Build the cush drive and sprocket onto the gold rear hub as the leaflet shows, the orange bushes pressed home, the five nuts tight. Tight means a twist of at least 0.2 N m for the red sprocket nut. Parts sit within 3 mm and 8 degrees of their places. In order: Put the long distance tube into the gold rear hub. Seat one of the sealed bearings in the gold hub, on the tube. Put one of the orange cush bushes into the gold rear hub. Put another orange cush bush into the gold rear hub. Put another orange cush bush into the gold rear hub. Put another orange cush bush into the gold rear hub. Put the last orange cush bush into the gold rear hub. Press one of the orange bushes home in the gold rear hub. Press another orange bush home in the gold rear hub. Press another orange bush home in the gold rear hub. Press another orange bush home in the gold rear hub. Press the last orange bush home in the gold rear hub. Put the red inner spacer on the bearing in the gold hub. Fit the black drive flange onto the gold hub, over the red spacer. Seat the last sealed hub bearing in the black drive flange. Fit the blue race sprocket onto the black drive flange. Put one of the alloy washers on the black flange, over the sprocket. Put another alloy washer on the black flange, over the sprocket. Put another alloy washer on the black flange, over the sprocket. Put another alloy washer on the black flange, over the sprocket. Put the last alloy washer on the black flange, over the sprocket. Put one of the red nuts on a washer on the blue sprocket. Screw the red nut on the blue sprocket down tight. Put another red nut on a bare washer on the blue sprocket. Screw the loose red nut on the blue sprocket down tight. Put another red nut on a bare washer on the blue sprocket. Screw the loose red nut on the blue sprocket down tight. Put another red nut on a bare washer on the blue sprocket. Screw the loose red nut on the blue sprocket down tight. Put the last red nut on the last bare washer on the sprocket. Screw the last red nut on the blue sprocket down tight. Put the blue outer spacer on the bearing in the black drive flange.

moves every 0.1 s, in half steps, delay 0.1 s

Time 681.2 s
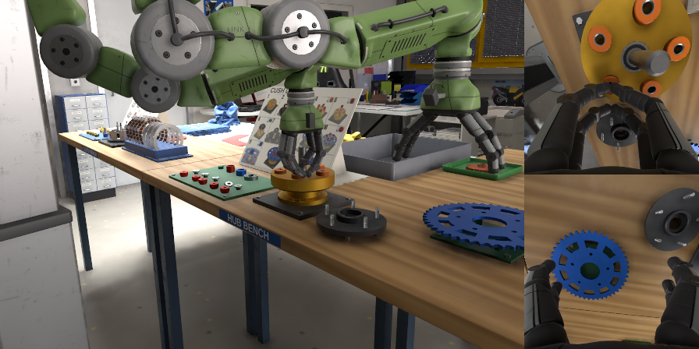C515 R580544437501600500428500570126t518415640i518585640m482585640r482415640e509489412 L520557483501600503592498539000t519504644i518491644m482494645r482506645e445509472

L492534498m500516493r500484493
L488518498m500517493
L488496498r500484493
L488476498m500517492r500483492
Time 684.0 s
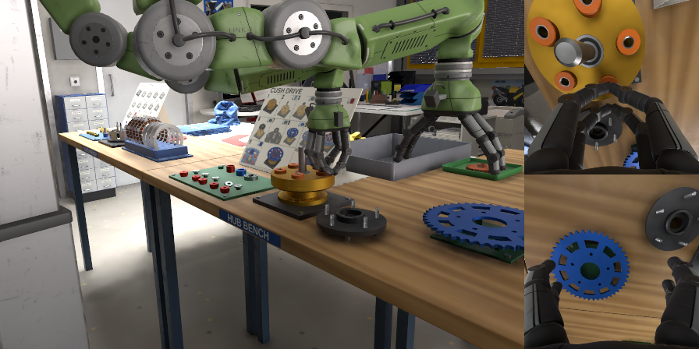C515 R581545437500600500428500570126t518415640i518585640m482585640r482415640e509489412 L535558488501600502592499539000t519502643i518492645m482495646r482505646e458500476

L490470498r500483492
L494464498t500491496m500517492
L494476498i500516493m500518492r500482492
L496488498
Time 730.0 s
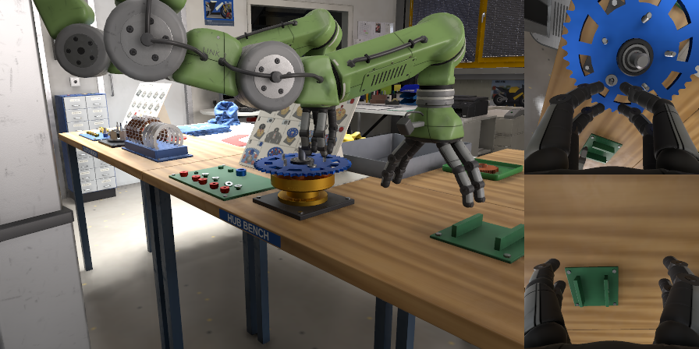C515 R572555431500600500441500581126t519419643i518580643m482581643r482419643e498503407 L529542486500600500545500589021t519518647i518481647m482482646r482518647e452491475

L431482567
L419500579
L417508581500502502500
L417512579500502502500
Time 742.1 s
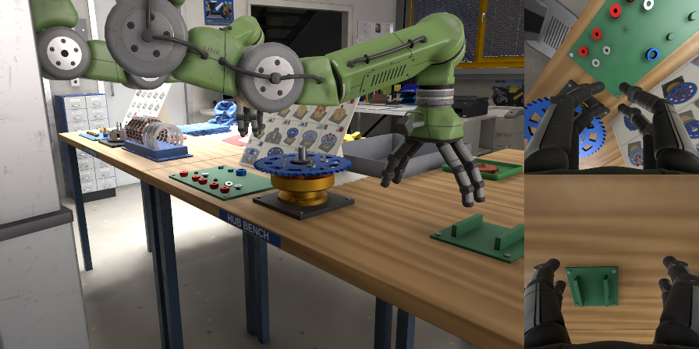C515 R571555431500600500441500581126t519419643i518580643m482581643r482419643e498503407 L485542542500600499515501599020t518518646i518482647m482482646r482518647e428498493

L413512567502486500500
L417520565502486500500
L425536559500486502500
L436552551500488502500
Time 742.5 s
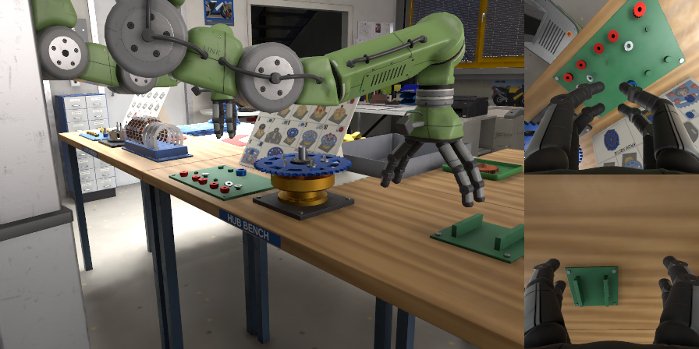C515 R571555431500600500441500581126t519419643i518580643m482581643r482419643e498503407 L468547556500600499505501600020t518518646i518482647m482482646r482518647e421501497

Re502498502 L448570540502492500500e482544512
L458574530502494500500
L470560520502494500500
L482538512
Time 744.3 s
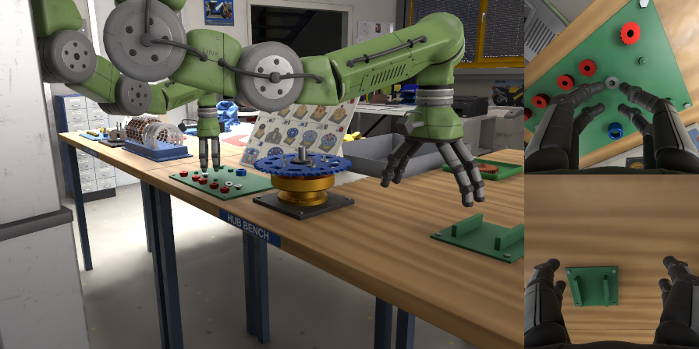C515 R571555431500600500441500581126t519419643i518580643m482581643r482419643e498503407 L458574565500600500499500600020t518518646i518482647m482482646r482518647e417513499

hold
hold
hold
Lt500495500i500505500m500504500r500495500
hold
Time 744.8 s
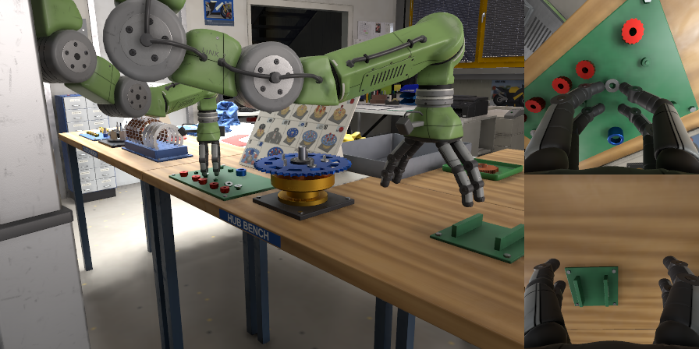C515 R571555431500600500441500581126t519419643i518580643m482581643r482419643e498503407 L457575565500600500499500600020t518518646i518482647m482482646r482518647e417514499

Lt500495500i500506500m500505500r500495500
Lt500495500i500501500m500505500r500495500
Lt500495500m500505500r500495500
Lt500495500m500505500r500495500
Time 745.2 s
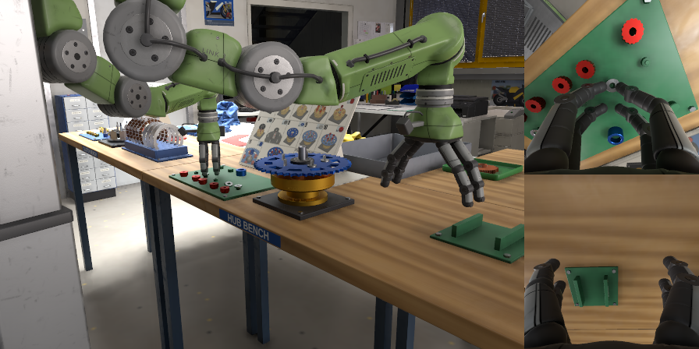C515 R571555431500600500441500581126t519419643i518580643m482581643r482419643e498503407 L457575565500600500499500600010t518511647i518485647m482488646r482512647e417514499

Lt500499500m500505500r500495500
Lt500500499m500505500r500495500
Lt500498499i500502499m500502500r500498500
Lt500494498i500509497m500505497r500494497
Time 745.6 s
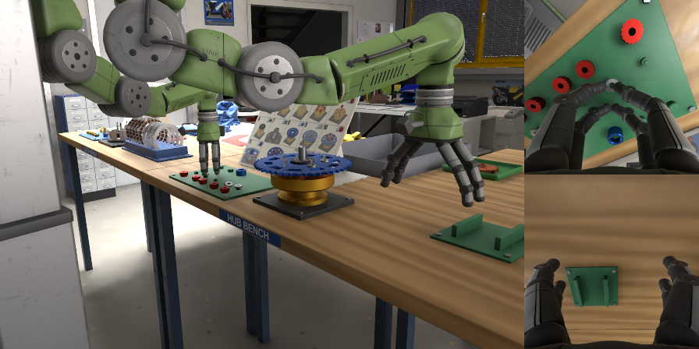C515 R571555431500600500441500581126t519419643i518580643m482581643r482419643e498503407 L457575565500600500499500600010t518510647i518485647m482493647r482507647e417514499

Lt500489496i500515494m500511494r500488494
Lt500487494i500518492m500515492r500484491
hold
hold
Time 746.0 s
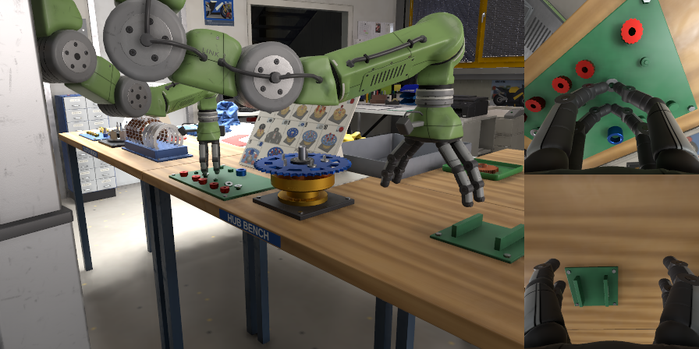C515 R571555431500600500441500581126t519419643i518580643m482581643r482419643e498503407 L458575565500600500499500600006t518509647i518488646m482494646r482505646e417514499

L502480496r500486493
L510460492500498500500
L532446478500492500500
L552446460500488500500
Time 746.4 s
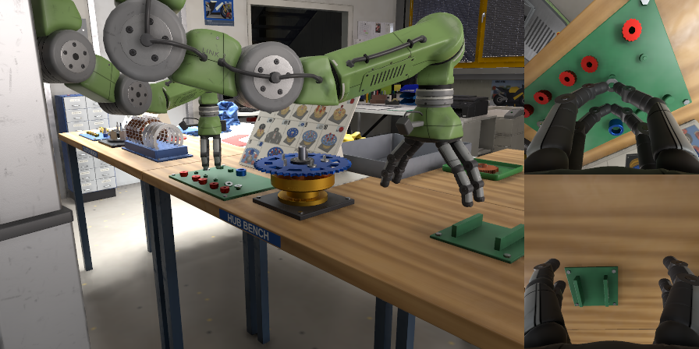C515 R571555431501600500441500581126t519419643i518580643m482581643r482419643e498503407 L461568562500600500496500600006t518509647i518487646m482494646r482505646e418511498

L570452451500486500500
L578464445498484500500
L580470443498484500500
L580470443500484500500
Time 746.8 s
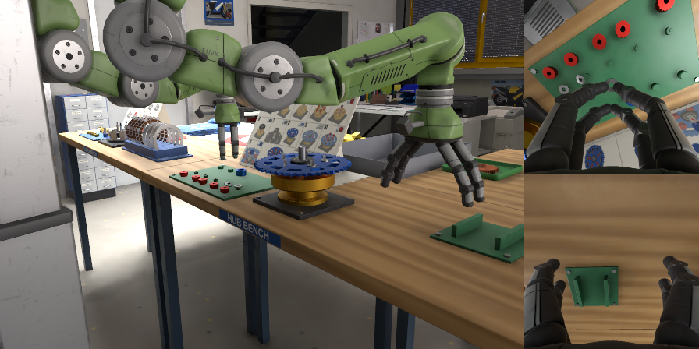C515 R571555431500600500441500581126t519419643i518580643m482581643r482419643e498503407 L477559551499600500485500599006t518509647i518487646m482494646r482505646e425507495

L580468445500484500500
L580468443498484498500
L580470443498484498500
L580470443500484498500
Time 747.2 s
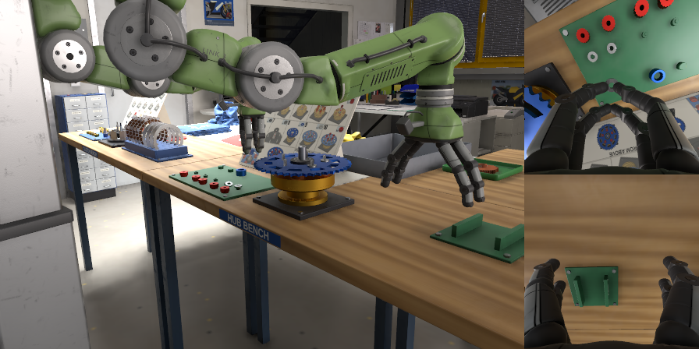C515 R571555431501600500441500581126t519419643i518580643m482581643r482419643e498503407 L495553539499600500473500596006t518509647i518487646m482494646r482505646e433501493

L580470443500484500500
L578470445500484500500
L578474447500484498500
L574480447498486498500
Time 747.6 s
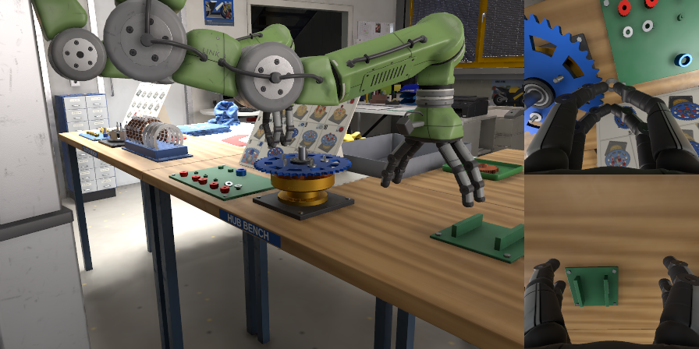C515 R571555431501600500441500581126t519419643i518580643m482581643r482419643e498503407 L512547527499600501461499592006t518509647i518487646m482494646r482505646e445493491

L564488451498488498500
L554494460500488498500
L544500468500490498500
L536504474500492498500
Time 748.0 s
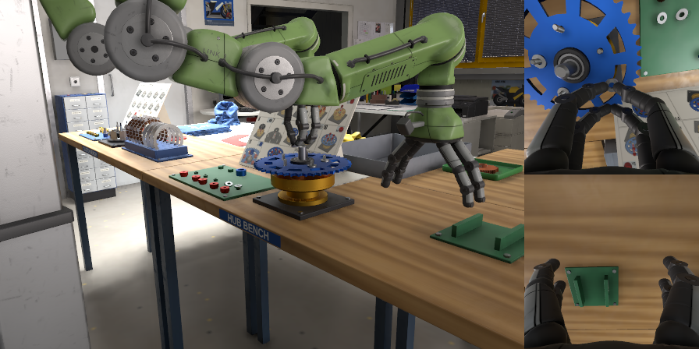C515 R571555431500600500441500581126t519419643i518580643m482581643r482419643e498503407 L525546517499600500453500588006t518509647i518487646m482494646r482505646e454488489

L524504482
L514502488500498498500
Re502498502 L504502494e508506500
L498500498500498500500
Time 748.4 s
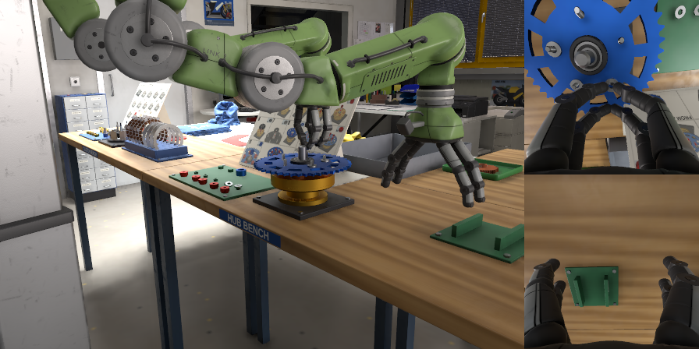C515 R571555431500600500441500581126t519419643i518580643m482581643r482419643e498503407 L529547515499600500451500587006t518509647i518487646m482494646r482505646e457488488

hold
L498498500
hold
hold
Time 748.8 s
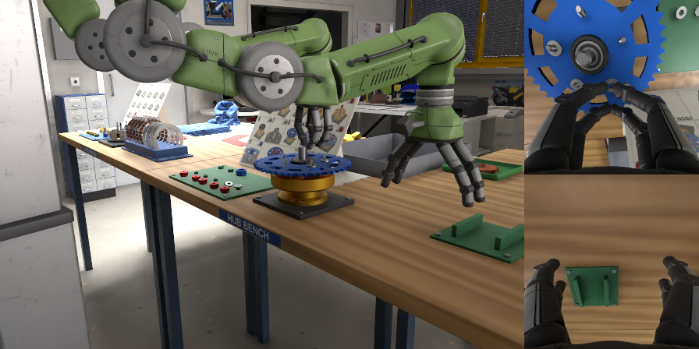C515 R571555431500600500441500581126t519419643i518580643m482581643r482419643e498503407 L530547515499600500451500587006t518509647i518487646m482494646r482505646e457488488

L496504502
L494510504
L494512504
L496514502
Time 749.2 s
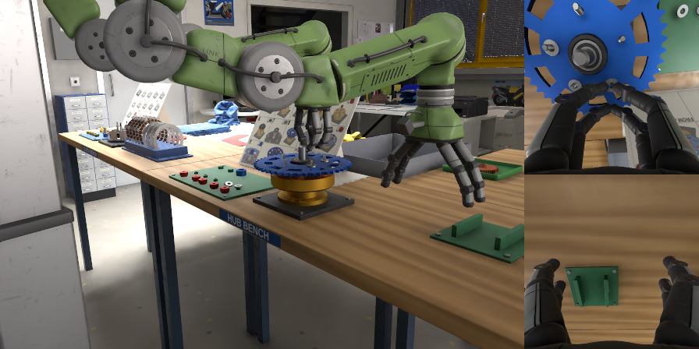C515 R571555431500600500441500581126t519419643i518580643m482581643r482419643e498503407 L529549515499600500451500587006t518509647i518487646m482494646r482505646e457488488

L496516500
L496516500i500516493r500487493
L496510500t500493497i500511496m500508496r500493496
Lt500503499i500501499m500496500r500505500
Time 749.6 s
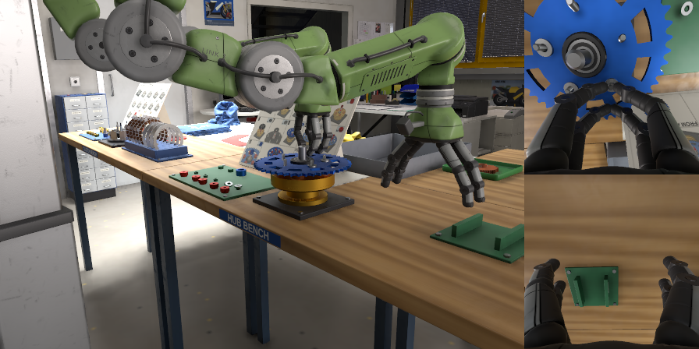C515 R571555431500600500441500581126t519419643i518580643m482581643r482419643e498503407 L529552515499600500451500587006t518509646i518487646m482494646r482505646e457490488

Lt500509500i500495500m500488501r500513501
Lt500511500i500493500m500487501r500513501
Lm500490501
Lt500503500
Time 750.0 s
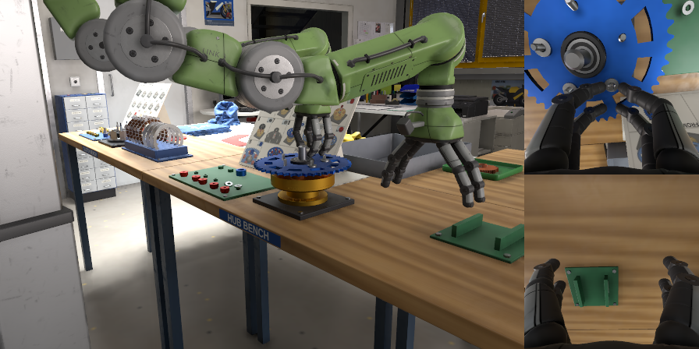C515 R571555431500600500441500581126t519419643i518580643m482581643r482419643e498503407 L529552515499600500451500587021t518519646i518482646m482483646r482517646e457490488

Li500499500
hold
hold
L490478502500498498500t500499500i500502500m500502500r500498500
L476458506500492498500t500495499i500508498m500508498r500492498
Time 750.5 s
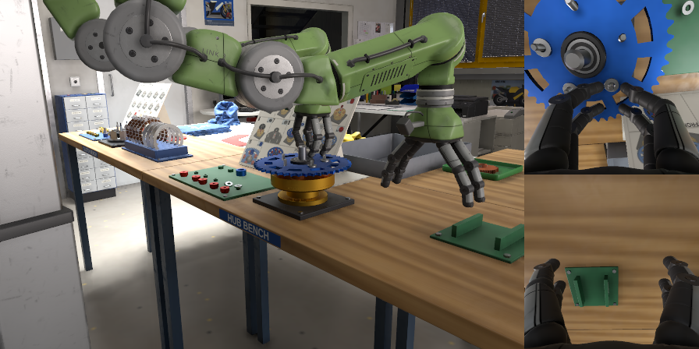C515 R572555431500600500441500581126t519419643i518580643m482581643r482419643e498503407 L529551515500600500450500587022t518519646i518481646m482481646r482519646e456490488

L448452516500482500500t500499500i500502500m500502500r500498500
L418456527500470502500i500499500m500499500r500501500
L400468533500464500500i500497501
L396484535498462500500e430518501
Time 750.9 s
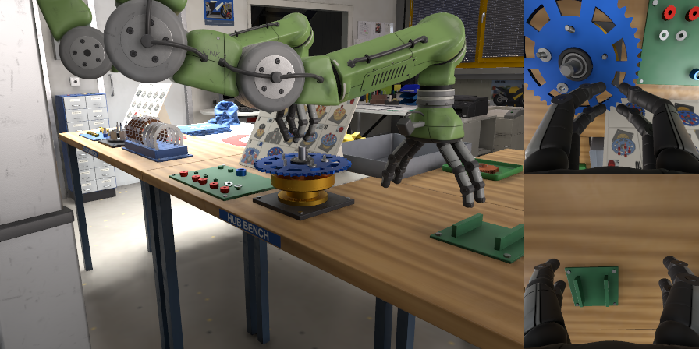C515 R571555431500600500441500581126t519419643i518580643m482581643r482419643e498503407 L514542521501600500434500575019t518518646i518483646m482483646r482517646e444490488

L400514535498462502500
L406542533500464502500
L416566529500468502500
L426574525500472502500
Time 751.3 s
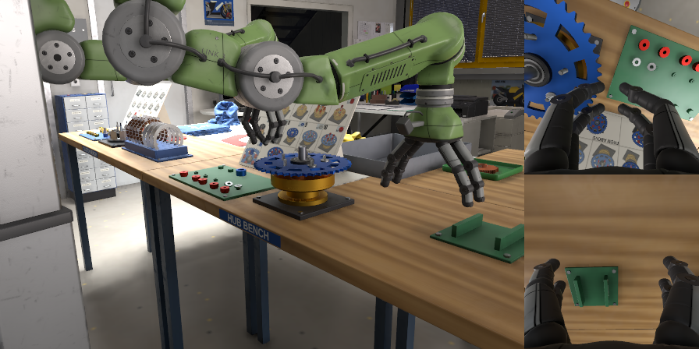C515 R571555431500600500441500581126t519419643i518580643m482581643r482419643e498503407 L495549528501600500417501555020t518518646i518482646m482482646r482518646e430498487

L436572521500478502500
L446560516500482502500
L460542512500486500500
L474528508500490500500
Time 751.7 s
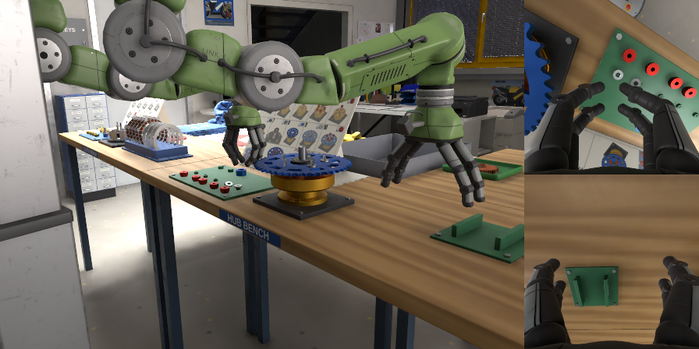C515 R571555431500600500441500581126t519419643i518580643m482581643r482419643e498503407 L483563532500600499410500543020t518518646i518482646m482482646r482518646e422504485

L486512502
L494504500
hold
hold
hold
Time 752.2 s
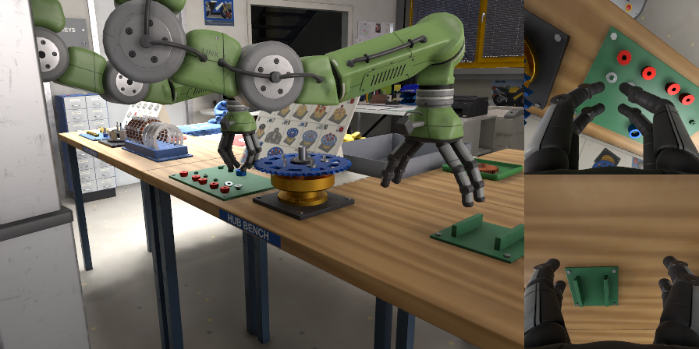C515 R571555431500600500441500581126t519419643i518580643m482581643r482419643e498503407 L482564532500600499409500541020t518518646i518482646m482482646r482518646e421505485

L498498498
hold
L500498498
L500500498
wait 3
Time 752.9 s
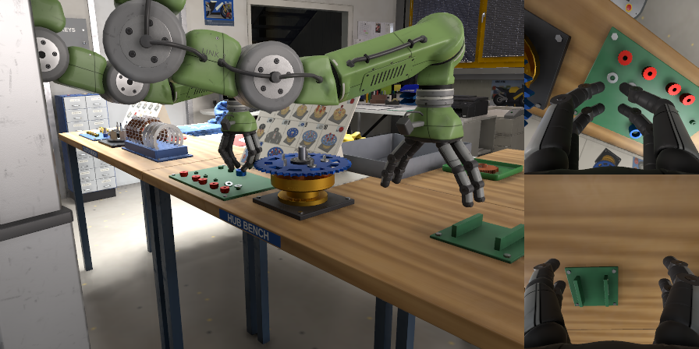C515 R571555431500600500441500581126t519419643i518580643m482581643r482419643e498503407 L482565532500600499409500541020t518518646i518482646m482482646r482518646e421505485

L498510500
L496524500
L496536500
L498540500
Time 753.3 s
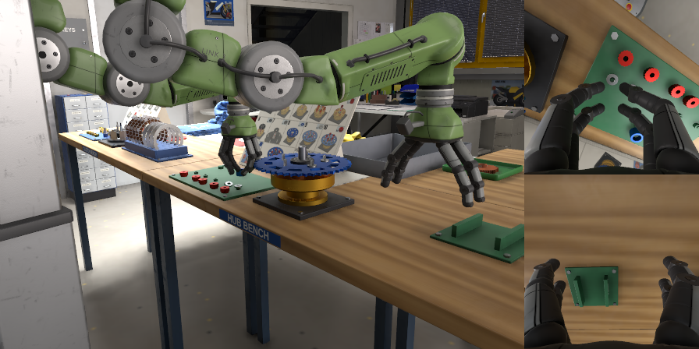C515 R571555431500600500441500581126t519419643i518580643m482581643r482419643e498503407 L482569532499600499409500541020t518518646i518482646m482482646r482518646e421507485

L498534500
L498522500
hold
hold
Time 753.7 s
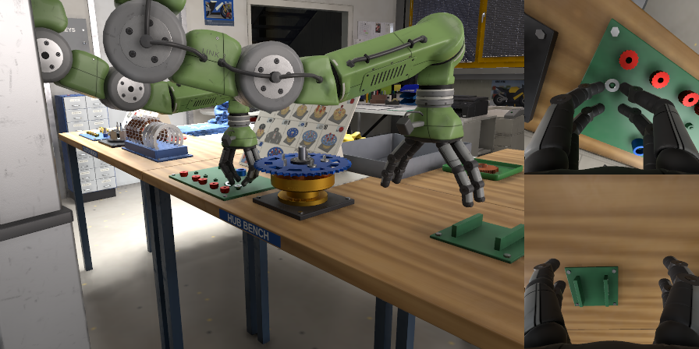C515 R571555431500600500441500581126t519419643i518580643m482581643r482419643e498503407 L482575532500600499409500541020t518518646i518482646m482482646r482518646e421509485

hold
Lt500498500i500502500m500502500r500498500
L498500500t500496500i500505500m500504500r500496500
hold
Lt500496500i500505500m500504500r500496500
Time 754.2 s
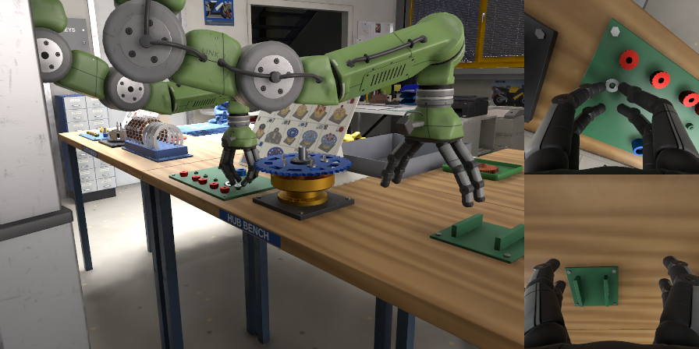C515 R571555431500600500441500581126t519419643i518580643m482581643r482419643e498503407 L482575532500600499409500541013t518515646i518486647m482485646r482515646e421509485

Lt500496500i500505500m500504500r500496500
Lt500496500i500505500m500504500r500496500
Lt500496500i500505500m500504500r500496500
Lt500501500i500505500m500504500r500496500
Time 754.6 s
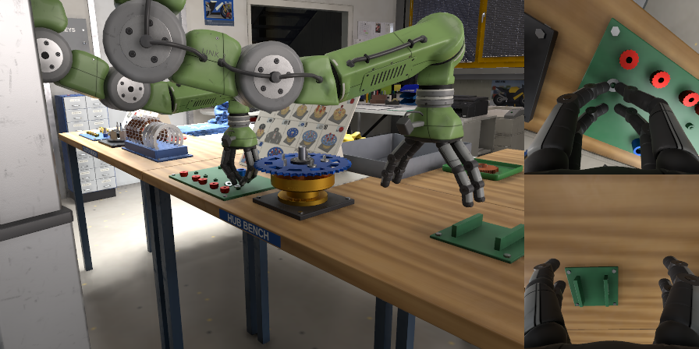C515 R571555431500600500441500581126t519419643i518580643m482581643r482419643e498503407 L482575532500600499409500541006t518511647i518490647m482489646r482511646e421509485

Li500501500m500504500r500496500
Lm500505500r500495500
Lm500505500r500495500
Lt500496499i500507497m500504498r500496498
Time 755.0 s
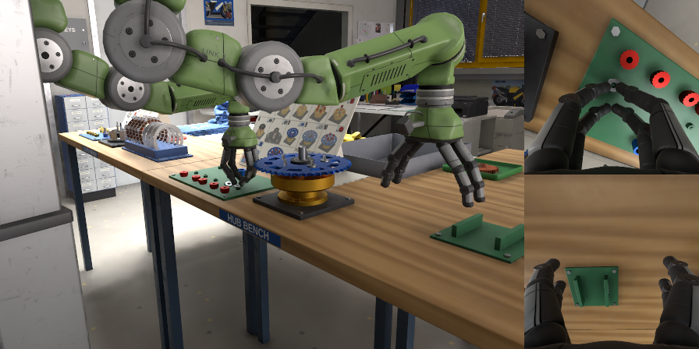C515 R571555431500600500441500581126t519419643i518580643m482581643r482419643e498503407 L482575532500600499409500541006t518513646i518491647m482493647r482507647e421509485

Lt500492497i500513494m500510494r500490494
Lt500488495i500519491m500515491r500485491
hold
Lm500513493r500487493
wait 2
L498480498500498500500
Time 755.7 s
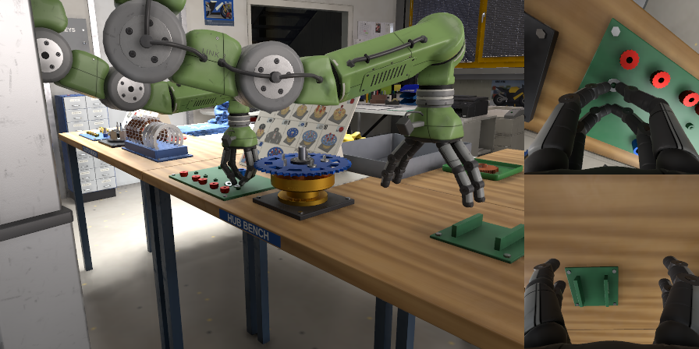C515 R571555431500600500441500581126t519419643i518580643m482581643r482419643e498503407 L482575532500600499409500541005t518512647i518491647m482495645r482505645e421509485

L502458496500496500500
L518432486500488498500
L532418476500480500500
L546418466500472500500
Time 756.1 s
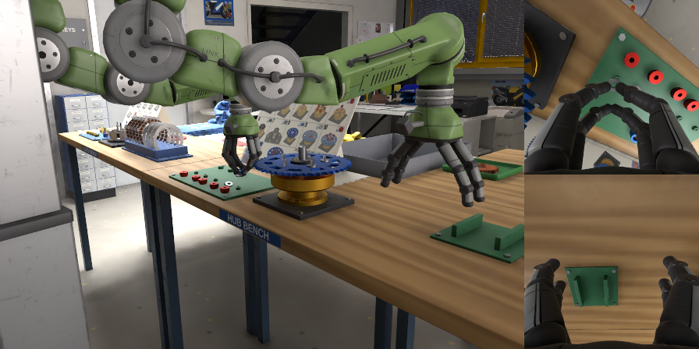C515 R571555431500600500441500581126t519419643i518580643m482581643r482419643e498503407 L486562530500600500406500533005t518512647i518491647m482495645r482505645e423503485

L554424462500468500500
L556430462500466500500
R498498500 L554440462500464500500
L552458462498464500500
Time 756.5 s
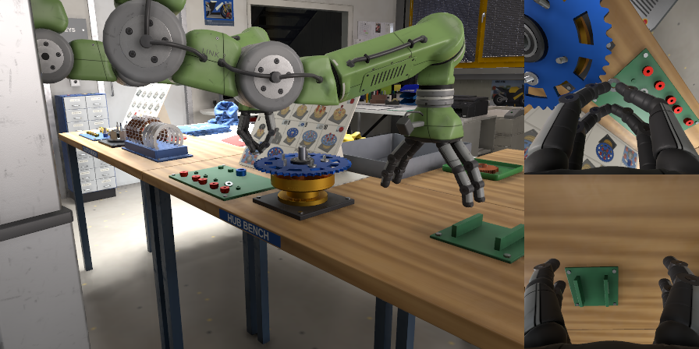C515 R571555431500600500441500581126t519419643i518580643m482581643r482419643e498503407 L498547521500600500400500508005t518512647i518491647m482495645r482505645e430493484

L550480462498468500500
L542498468500472500500
L534508474500476498500
L524510480500484498500
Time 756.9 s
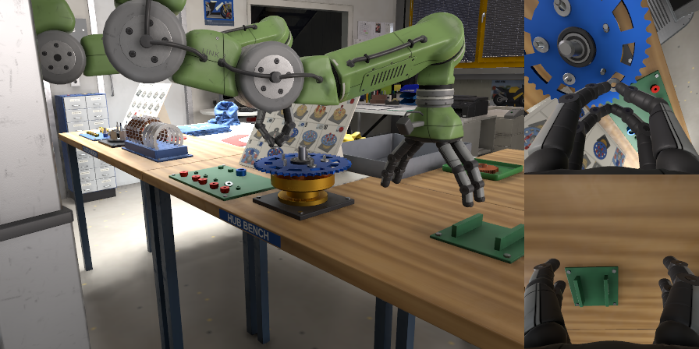C515 R571555431500600500441500581126t519419643i518580643m482581643r482419643e498503407 L508546514499600500401499486005t518512647i518491647m482495645r482505645e437490483

L514508488500490498500
L506504494500494498500
hold
hold
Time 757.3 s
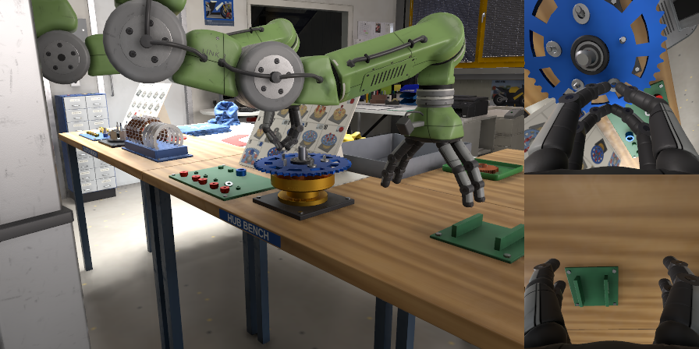C515 R571555431500600500441500581126t519419643i518580643m482581643r482419643e498503407 L510547512500600500402500481005t518512647i518491647m482495645r482505645e438490483

hold
hold
hold
L496500502
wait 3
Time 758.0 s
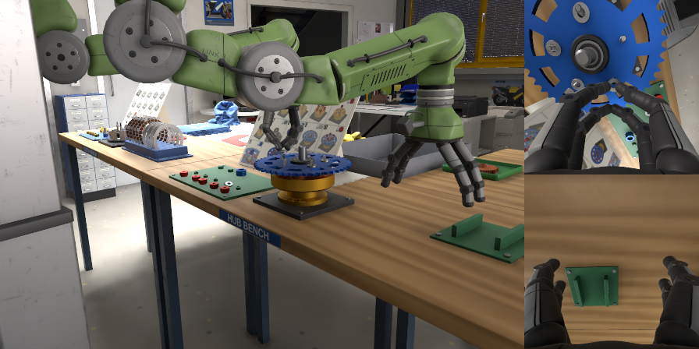C515 R571555431500600500441500581126t519419643i518580643m482581643r482419643e498503407 L510547512500600500402500481005t518512647i518491647m482495645r482505645e438490483

L496504500
L496510500
L496514500
L496516500
L496518500
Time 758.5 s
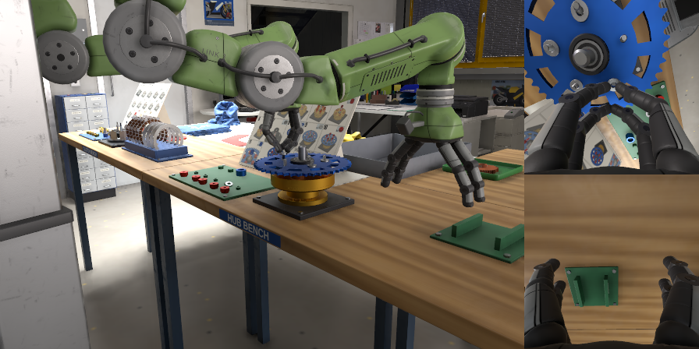C515 R571555431500600500441500581126t519419643i518580643m482581643r482419643e498503407 L510549512500600500402500481005t518512647i518491647m482495645r482505645e438491483

L496516500i500518491m500513494r500487494
Lt500493496i500512494m500507496r500493496
Lt500501499i500500498m500495500r500505500
L498502500t500506500i500491499m500488501r500512501
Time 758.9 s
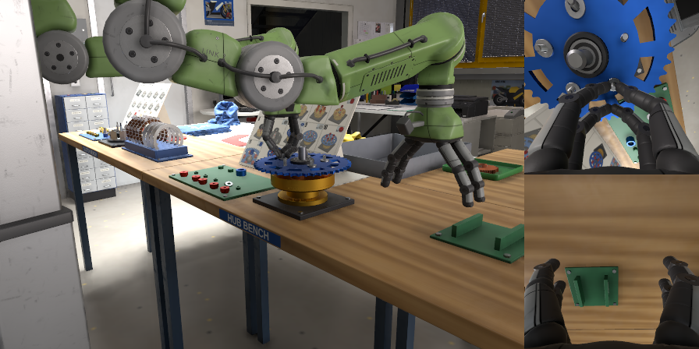C515 R571555431500600500441500581126t519419643i518580643m482581643r482419643e498503407 L510552512500600500402500481006t518512646i518491647m482494645r482506645e438492483

Lt500507501i500490500m500487502r500513502
Lt500508501i500490501
Lt500506501i500495501
Lt500502500i500499500
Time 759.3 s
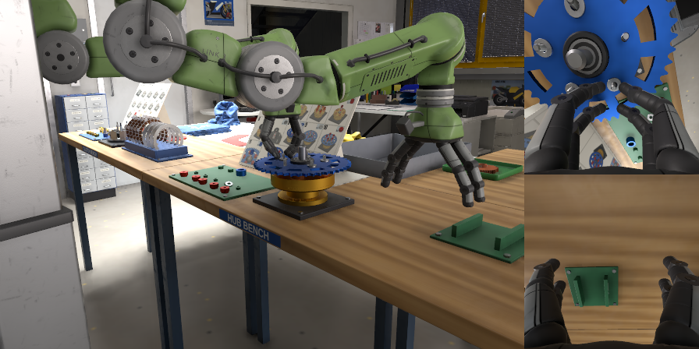C515 R571555431500600500441500581126t519419643i518580643m482581643r482419643e498503407 L510552512500600500402500481022t518520647i518481646m482482647r482518647e438492483

Lt500499500
Lt500498500
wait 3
L494480502
L488462506500496500500t500497500i500502500m500503500r500497500
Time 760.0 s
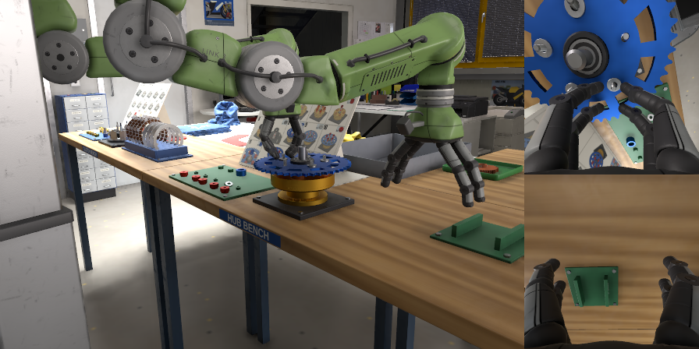C515 R571555431500600500441500581126t519419643i518580643m482581643r482419643e498503407 L510552512500600500402500481022t518519647i518481646m482481647r482519647e438492483

L468460520500488500500t500498499i500503499m500504499r500496499
L448470534500480500500t500494498i500508498m500509497r500491497
L430486547500474500500t500499500i500500501m500501500r500499500
L420500555498470500500t500496499i500504499m500505498r500495498
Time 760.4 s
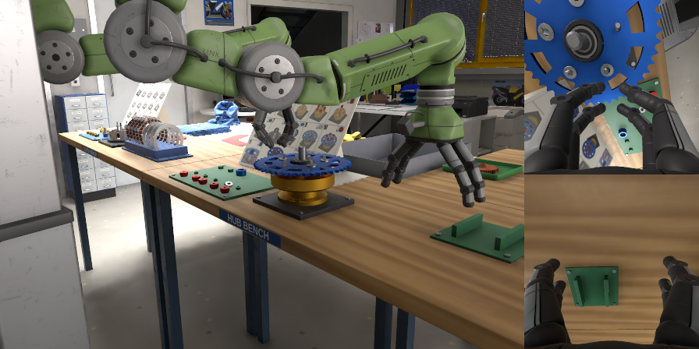C515 R571555431500600500441500581126t519419643i518580643m482581643r482419643e498503407 L503545518501600500404501471014t518515645i518485645m482486645r482514645e431489484

L417506559498468502500t500501501i500499501m500498501r500502501
L417510559500468502500t500498500i500504499m500503500r500497500
L422518553502470500500t500495498i500509497m500508497r500492497
L426526549502472500500t500500501i500499501m500498501r500502501
